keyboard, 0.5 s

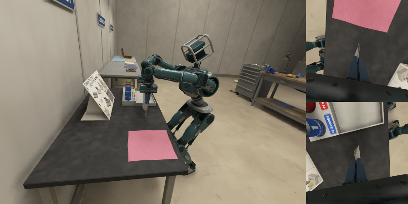R -40 373 1071, -1 100 -1, 99 1 16, 2. L -7 374 856, 0 100 0, -99 0 -16, 2. Base. Camera 541, 3 40 92, 100 -8 0

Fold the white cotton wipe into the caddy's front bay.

R> a31 r19 w78 q8 x1 L> r20 w85 q8 x2
